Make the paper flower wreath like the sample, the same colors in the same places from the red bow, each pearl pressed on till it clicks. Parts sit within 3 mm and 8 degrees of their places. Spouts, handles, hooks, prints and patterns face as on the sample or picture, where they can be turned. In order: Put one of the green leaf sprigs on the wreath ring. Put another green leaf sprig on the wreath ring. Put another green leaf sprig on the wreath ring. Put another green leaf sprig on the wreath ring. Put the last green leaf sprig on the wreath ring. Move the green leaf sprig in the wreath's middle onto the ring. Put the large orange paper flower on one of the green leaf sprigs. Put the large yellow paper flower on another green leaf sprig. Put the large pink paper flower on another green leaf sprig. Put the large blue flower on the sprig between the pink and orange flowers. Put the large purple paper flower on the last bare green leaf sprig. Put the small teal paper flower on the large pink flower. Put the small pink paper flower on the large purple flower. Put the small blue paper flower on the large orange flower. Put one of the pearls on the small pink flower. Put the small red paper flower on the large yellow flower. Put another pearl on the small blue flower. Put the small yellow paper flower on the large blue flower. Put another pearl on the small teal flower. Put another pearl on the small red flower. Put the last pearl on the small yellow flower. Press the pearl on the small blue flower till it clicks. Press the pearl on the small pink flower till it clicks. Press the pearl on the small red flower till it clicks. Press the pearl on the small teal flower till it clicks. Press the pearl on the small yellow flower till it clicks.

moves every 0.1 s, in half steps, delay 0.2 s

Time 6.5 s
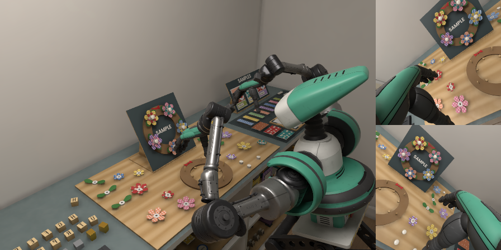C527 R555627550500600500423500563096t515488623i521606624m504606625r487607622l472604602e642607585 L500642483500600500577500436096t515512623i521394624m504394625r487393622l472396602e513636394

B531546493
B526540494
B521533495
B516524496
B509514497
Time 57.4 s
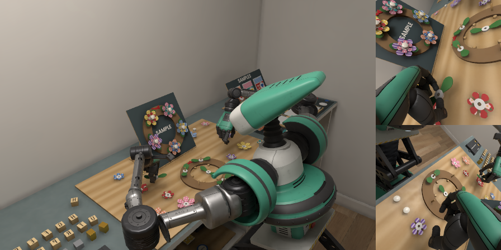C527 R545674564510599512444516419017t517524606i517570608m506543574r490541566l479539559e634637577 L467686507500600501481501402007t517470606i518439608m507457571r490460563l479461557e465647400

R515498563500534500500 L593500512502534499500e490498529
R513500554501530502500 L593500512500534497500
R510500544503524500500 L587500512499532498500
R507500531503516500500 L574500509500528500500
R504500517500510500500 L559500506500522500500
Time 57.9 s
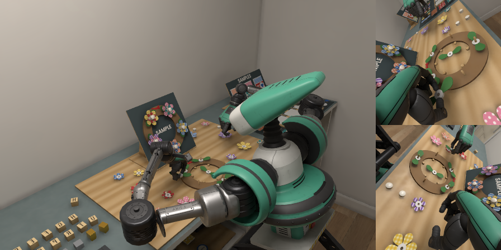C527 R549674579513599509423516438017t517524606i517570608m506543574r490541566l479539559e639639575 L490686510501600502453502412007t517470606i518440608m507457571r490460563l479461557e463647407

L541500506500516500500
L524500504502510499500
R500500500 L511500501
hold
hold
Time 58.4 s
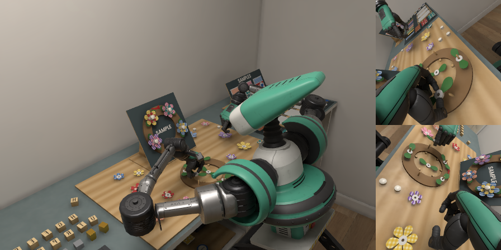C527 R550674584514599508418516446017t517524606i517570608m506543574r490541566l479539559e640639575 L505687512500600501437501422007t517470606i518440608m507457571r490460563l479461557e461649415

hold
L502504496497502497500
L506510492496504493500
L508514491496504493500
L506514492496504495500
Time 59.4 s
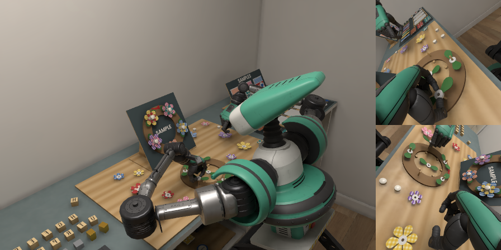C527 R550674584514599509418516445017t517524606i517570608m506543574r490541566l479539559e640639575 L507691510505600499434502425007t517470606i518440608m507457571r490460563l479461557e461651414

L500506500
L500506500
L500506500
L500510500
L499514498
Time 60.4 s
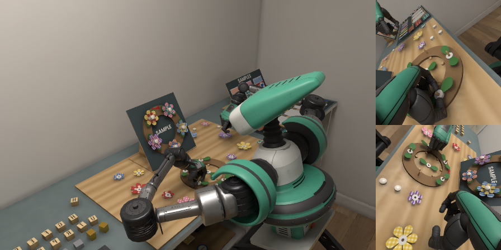C527 R550674584514599509418516445017t517524606i517570608m506543574r490541566l479539559e640639575 L507697510506600499434503425007t517470606i518440608m507457571r490460563l479461557e462654414

Lt500501500i500499500
Lt500502500i500498500
Lt500503501i500497500
Lt500503500i500497500
Lt499506501i499492500m500500501r500500501l500500501
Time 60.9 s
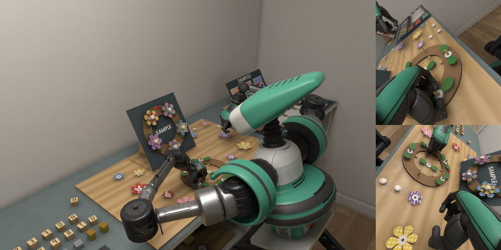C527 R550674584514599509418516445017t517524606i517570608m506543574r490541566l479539559e640639575 L507698510506600499434503425010t517472606i518438608m507457571r490460563l479461557e462654414

Lt500503500m500500502r500500502
L500500500l500500502
Lm500500502r500500502
hold
hold
R495500491
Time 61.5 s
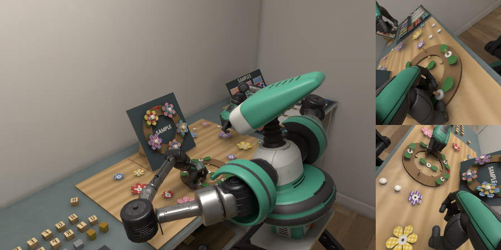C527 R550674584514599509418516445017t517524606i517570608m506543574r490541566l479539559e640639575 L507698510505600499434503425018t517476607i517430608m507457574r490460566l478461559e462654414

R488502482501496502500 L500498500
R478506466500492503500 L499490498
R468508451497488505500 L499480498e499486498
R457512434497482505500 L500462500500504500500
R450514422495478507500e459488516 L499446498500508500500
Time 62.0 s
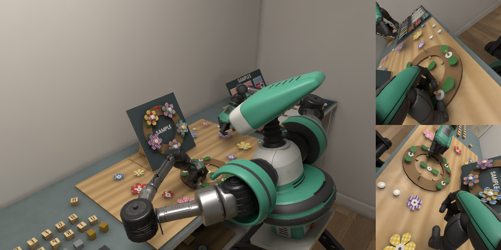C527 R545675577512599509421514441017t517524606i517570608m506543574r490541566l479539559e637639576 L507696510506600499434503425018t517476607i517430608m507457574r490460566l478461559e462653414

R445516416492478506500e451488516 L494442492500514500500
R442516416492478506500e444490517 L486444486500522500500
R442518413492476506500 L476452473501528502500
R442520413494476508500 L464460459501532502500
R445524416494478508500 L453474448501534502500
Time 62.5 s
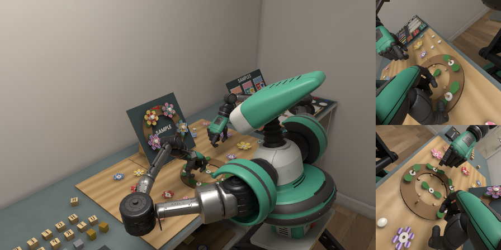C527 R529680554505600505435507425017t517524606i517570608m506543574r490541566l479539559e623636580 L504682506504600498423502436018t517476607i517430608m507457574r490460566l478461559e461648414

R447528422494480505500 L447486445498534501500
R457532437494482505500e436506503 L445494442498534501500
R468534454494484505500e454506501 L444500440500536503500
R483528475495490504500 L446500440500536503500
R494522489497494503500 L446502440498536501500
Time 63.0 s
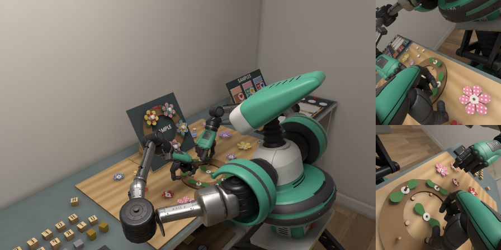C527 R517687536501600500449501414017t517524606i517570608m506543574r490541566l479539559e608638582 L491678493503600498408502461018t517476607i517430608m507457574r490460566l478461559e463648408

L445504442500536500500
R500504500 L445504442501534502500e506494479
R500500500 L446506440500534503500e506492482
L449510444500534503500
L456514453500528503500
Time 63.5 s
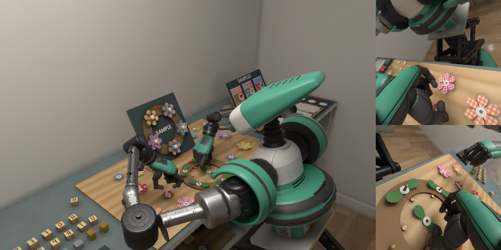C527 R515691534499600498452498412017t517524606i517570608m506543574r490541566l479539559e604640582 L476678478501600500400501494018t517476607i517430608m507457574r490460566l478461559e465647401

L467518465498522501500
L480518478498516501500
L491516489498510501500
L497508497
L499502498
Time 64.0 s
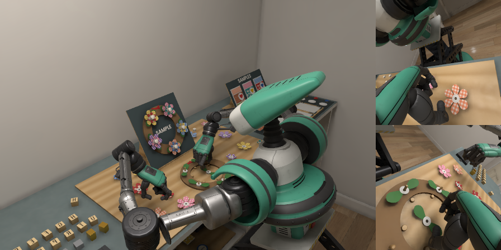C527 R515691534499600498452498412017t517524606i517570608m506543574r490541566l479539559e604640582 L467683468500600500401500516018t517476607i517430608m507457574r490460566l478461559e466648398

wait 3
Lt500502504i499496506
Lt500511513i497486515
Lt501524517i498473516
Lt499529513i500470509
Lt500525504
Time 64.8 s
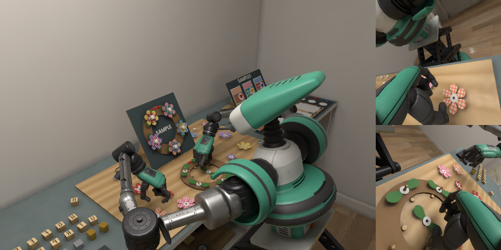C527 R515691534499600498452498412017t517524606i517570608m506543574r490541566l479539559e604640582 L467683468500600500401500516036t518487619i514415622m507457574r490460566l478461559e466648398

Lt498514499i501491499
hold
Lt498503499
hold
hold
hold
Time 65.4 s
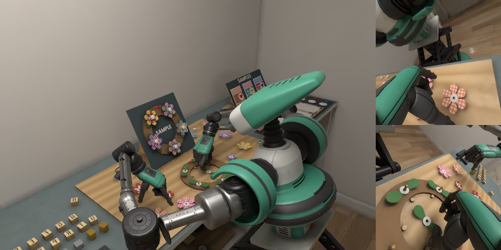C527 R515691534499600498452498412017t517524606i517570608m506543574r490541566l479539559e604640582 L467683468500600500401500516071t515513623i516396624m507457574r490460566l478461559e466648398

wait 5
L502504499t500495501i500501500
L500508497t500488501i500507501
L499510496t500484501i500512501
L499510496t500487501i500509500
L499510496t500494500
L501510494t500496500i500497499
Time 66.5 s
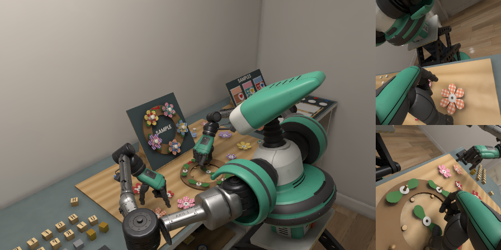C527 R515691534499600498452498412017t517524606i517570608m506543574r490541566l479539559e604640582 L467685467500600500401500516050t515498624i516409626m507457574r490460566l478461559e466648397

L502510496t500496500i500498500m500500499r500500499l501500499
L500510497t500499500i499500500m499500500r500500501l501500500
L499510496t500499500i500503500m500500499r500500499
R502500499 L499510496500498500500m500500499r500500499l500500499
R505510496 L499510496t500499500i500502500m500500498r500500498
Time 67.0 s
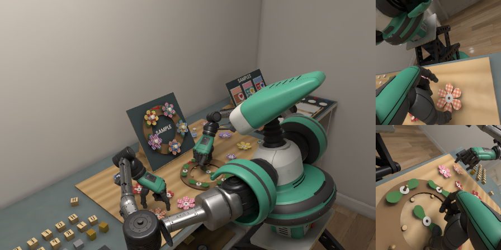C527 R515691534499600498452498412017t517524606i517570608m506543574r490541566l479539559e604640582 L467688466500600500401500516046t515494624i515408626m506457574r490460566l479461559e467649396

R509520495 L500510497t500501500i500502500m500500501r500500501l500500501
R511524494 L500510500t500499500m500500501r500500501l500500501
R507524496 L500510500t500501500m500500502
R504528499 L500516500
R502530499 L500522500
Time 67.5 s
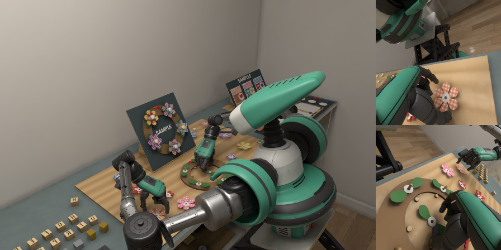C527 R517695533499600498452498412017t517524606i517570608m506543574r490541566l479539559e605641583 L466691465500600500401500515044t516493624i515411626m506457574r490460566l478461559e467649395

R500522500 L500520500
R500514500 L502514499
hold
L500502500
Rt501502501i500498501 Lt500498500i500502500
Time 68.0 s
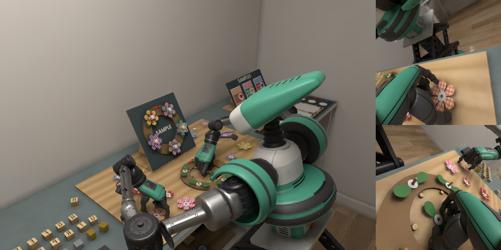C527 R517701533499600498452498412017t517524606i517569607m506543574r490541566l479539559e605644583 L467695465500600500401500515045t516494624i515411626m506457574r490460566l478461559e468650395

Rt501505501i501496501 Lt500495500i500504500
L500498500
Ri501495500 Lt500496500i500504500
Ri500495500 Lt500496500i500504500
Ri500495500 Li500504500
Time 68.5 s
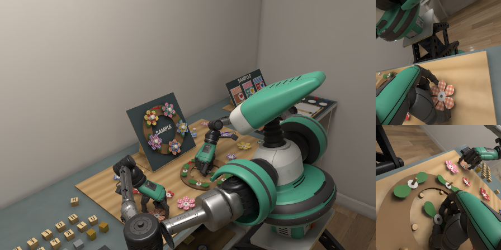C527 R517700533499600499452498412012t517527606i518566608m506543574r490541566l479539559e605644583 L466696465500600500401500515039t516490624i515415626m506457574r490460566l478461559e468650395

Rt500502500i500495500 Lt500499500i500501500m500500499
Rt500503500i500495500 Li500501500m500500498r500500499l501500499
Rt500500499i500499500m500500499 Lt500499500i500502500r500500498
Ri500501500r500500499l500500499 Lt500498500m500500498l500499498
Rt500499500m500500498
Rr500500498l500500498
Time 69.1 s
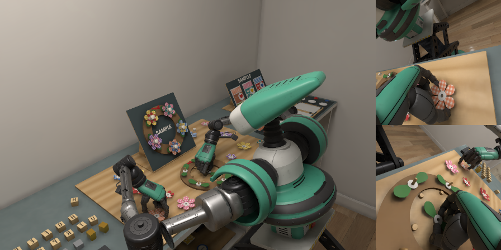C527 R517701533499600498452498412008t517528606i518561607m506543574r490541565l479539559e605644583 L466695465500600500401500515036t515488624i515418626m506457572r490460564l479461558e468650395

L500498500
L500492500
L500484500
R501496502 L501468502
R501488502 L500458500r500500499
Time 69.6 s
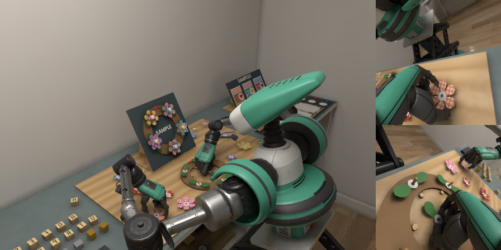C527 R517701533499600498452498412009t517528606i518561607m507543572r490541564l479539557e605644583 L466694465500600500401500515036t515488624i515418626m506457572r490460564l478460557e468650395

R501472502500502500500t500501500i500499500m500501499 L500462500
R503456500500506500500e507478499 L502472499
R511452507500510500500e520474499 L502484499t500498500
R520456515500512500500 Le500492497
R534466526500516500500i500498500
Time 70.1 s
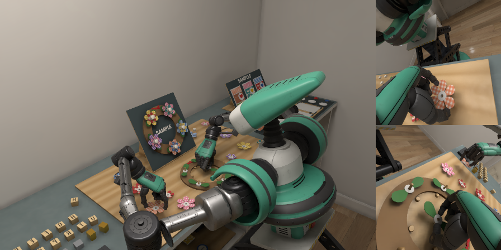C527 R518692534499600499448498414009t517529606i518561608m507544571r490541564l479539557e608640583 L466685465500600500401500515036t515488624i515418626m506457572r490460563l478460557e467649396

R543474534500518500500
R549486538500518500500
R547492536500518500500t500501500
R536496528500514497500
R522500518500508497500
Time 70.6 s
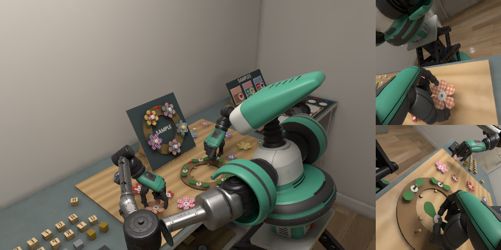C527 R529687543498600499435498424008t517529606i518561608m507544571r490541564l479539557e626640580 L467685465500600500401500515035t515488624i515418626m506457572r490460563l478460557e467648395

R509500508i500498499
hold
R500500500500500500500 L500500500
hold
R502500499
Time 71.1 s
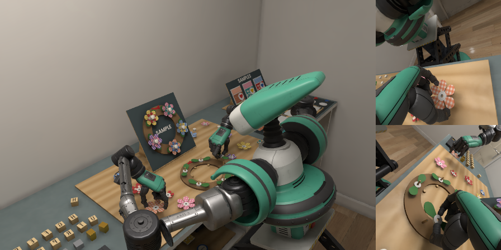C527 R532687545499600499432499426008t517529607i518561608m507544571r490541564l479539557e630640579 L466686465500600500401500515035t515488624i515418626m506457572r490460563l478460557e467648395

R506504495500498497500
R509510492499498493500
R511514491501498492500
R511514494501498494500
R506514495500498497500
R503512497
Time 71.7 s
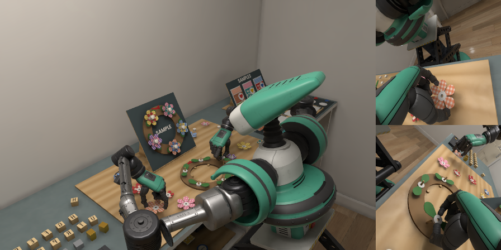C527 R534689544503600499433501426008t517529607i518560608m507544571r490541564l479539557e629640579 L466686465500600500401500515035t515488624i515418626m506457572r490460563l478460557e467648395

R502508499
R500506500
R500506500
R500506500
R500506500
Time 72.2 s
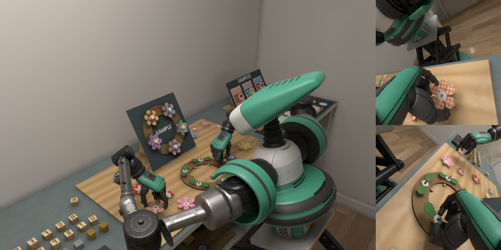C527 R535691543505600499434502425008t517529607i518560608m507544571r490541564l479539557e629641579 L466686465500600500401500515035t515488624i515418626m506457572r490460563l478460557e467648395

R500506500
R502510499
R502514499
R500516500
R500516500
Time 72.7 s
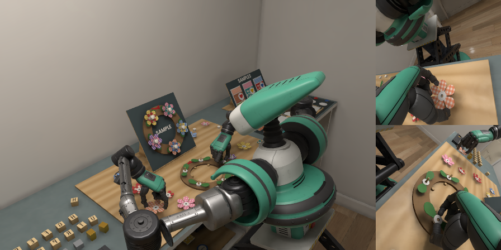C527 R535694543505600499434502425008t517529607i518560608m507544571r490541564l479539557e629642579 L466686465500600500401500515035t515488624i515418626m506457572r490460563l478460557e467648395

R500514500
R500512500i500499500
hold
Rt500499500i500501500
Rt500498500
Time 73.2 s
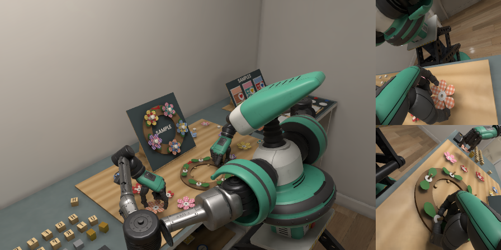C527 R535698543505600499434502425008t517529607i518560608m507544571r490541564l479539557e629643579 L466686465500600500401500515035t515488624i515418626m506457572r490460563l478460557e467648395

Rt500497500i500502499
Rt500497500i500503500
Rt499494500i499508500m500500501r500500501l500500501
Rt500496500i499508500m500500502r500500502
Rt500499500l500500502
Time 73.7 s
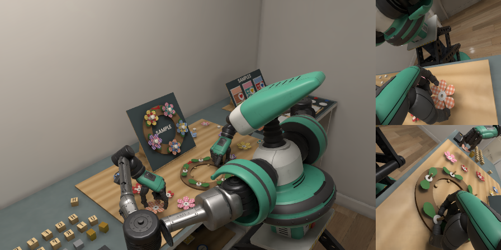C527 R535698543505600499434502425012t517526606i518563608m507544571r490541564l479539557e629643579 L466686465500600500401500515035t515488624i515418626m506457572r490460563l478460557e467648395

Rm500500502
hold
hold
L500494503500496500500
L501488507500490500500
R502492499r500500501 L501484514500478500500
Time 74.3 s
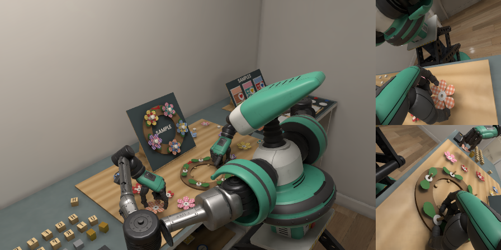C527 R535698543505600499434502425018t517524607i517570608m507544574r490541565l478539559e629643579 L466685465500600500401500515035t515488624i515418626m506457572r490460563l478460557e467648396

R502480499e499488498 L503484523500468500500
R500460500 L504488533501458502500
R501444502500498500500 L503490542501450502500
R509438511500494500500 L503494544500444500500
R515438524500490500500 L504496546502442499500
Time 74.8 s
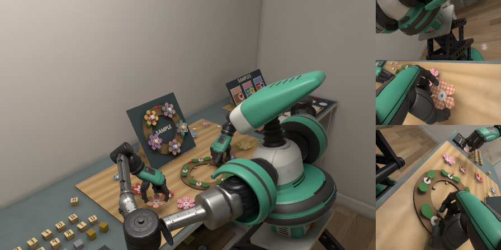C527 R535693543504600499434502425018t517524607i517570608m507544574r490541566l478539559e629641579 L467682471500600500400500491035t515488624i515418626m506457572r490460563l478460557e467647395

R527450543500488500500 L504498546503442500500
R540462558501488502500 L504498546501442502500
R549478573500488503500 L504498546500442500500
R555492584498486501500 L504498546501442502500
R556498588500484500500 L504500546501442502500
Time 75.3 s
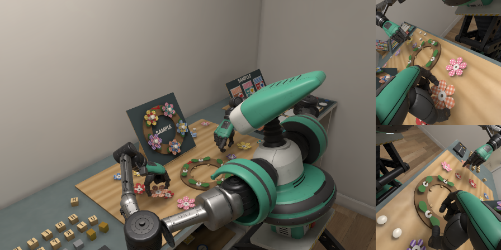C527 R541679552503600500441502420018t517524607i517570608m507544574r490541566l478539559e634639577 L468681483500600499419500441035t515488624i515418626m506457572r490460563l478460557e468647393

R556502588501484502500 L504500546503442500500
R555506587501484502500 L507498546503442500500
R553508584500486500500 L508498545501442502500
R545514571500488500500 L513500544501442502500e493492513
R536518553502490499500 L517500543501442502500
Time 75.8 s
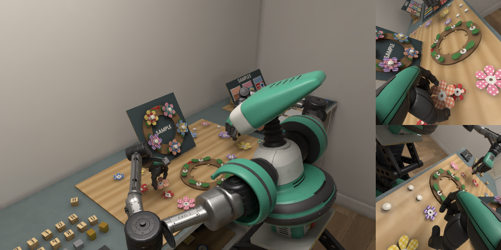C527 R557678577500600500454500411018t517524607i517570608m507544574r490541566l478539559e643641573 L469681497500600500467500406035t515488624i515418626m506457572r490460563l478460557e468646394

R522518534502492499500 L523498541500442500500
R511516517 L527498537500442500500
L534500532501442502500
R501504502 L538500528501442502500
L540500521502442499500
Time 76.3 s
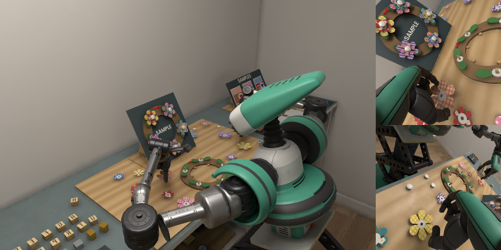C527 R564683588500600500460500408018t517524607i517570608m507544574r490541566l478539559e643642573 L475681508500600499520499402035t515488624i515418626m506457572r490460563l478460557e464646403

L543500514502442499500e484490569
L544500510500446500500
L548498505500454500500
L562498501500468500500
L580500500500482500500
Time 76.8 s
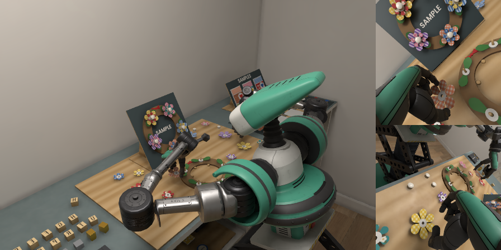C527 R564683588500600500460500408018t517524607i517570608m507544574r490541566l478539559e643643573 L487681512500600500566500425035t515488624i515418626m506457572r490460563l478460557e460644421

L594502498
L601500498499498498500e512476591
Re500492500 L604500498e520442592
L601500498e532422590
L586498497e536426576
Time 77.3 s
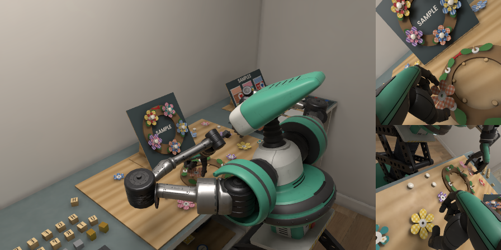C527 R564683588501600500460500408018t517524607i517570608m507544574r490541566l478539559e643643573 L507681512500600501575501434035t515488624i515418626m506457572r490460563l478460557e461642440

L567500497e538436559
L546500499e529454538
L527500499e520472522
L512498498
L504498499500500500500
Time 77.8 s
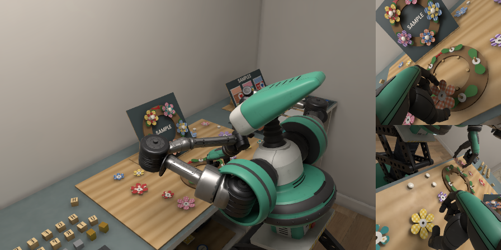C527 R564683588500600500460500408018t517524607i517570608m507544574r490541566l478539559e643642573 L529682511500600500575500434035t515488624i515418626m506457572r490460563l478460557e471623459

hold
hold
hold
Rt501498504i499503506
Rt501489513i498514515
Rt501476517i498527516
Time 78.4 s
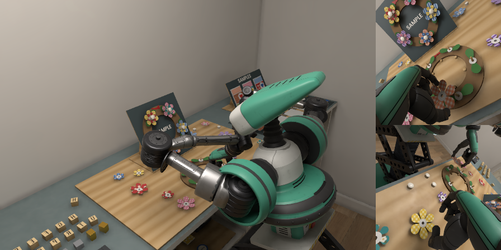C527 R564683588500600500460500408018t517524607i517570608m507544574r490541566l478539559e643642573 L530682511500600500575500434035t515488624i515418626m506457572r490460563l478460557e471623460

Rt498471513i499530509
Rt498475505
Ri501509499
Rt499494498
hold
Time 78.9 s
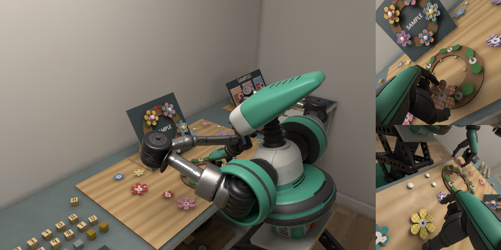C527 R564683588500600500460500408068t516492624i515605624m507544574r490541566l478539559e643642573 L530682511500600500575500434035t515488624i515418626m506457572r490460563l478460557e471623460

Rt499505501i500497501 Lt501498500
R502504499t499511501i499492502 Lt501497500i500502500m500500499
R503508497t500516501i500489501
R503510497i500488501 L500500500l501500499
R503510497t500505500i500490500 L501500502i500503500
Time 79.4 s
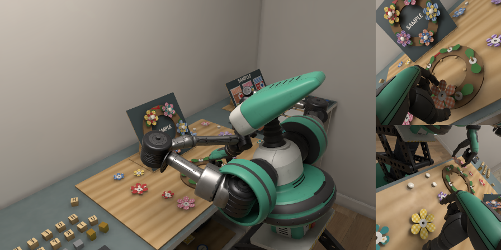C527 R565684588501600500460500408061t515496624i515600625m507544574r490541566l478539559e643642573 L530682511500600500575500434035t516487625i515418626m506457571r490460563l478460557e471623460

R503510497t500502500i500495500 L509506508e510482510
R504510499t500504500i500498500r500500499 L518512516500498500500e523470522
R504510499t500501500i500499500r500499500 L520514518e523484528
R504508499 L517514515e516496523
R503510497 L509516508
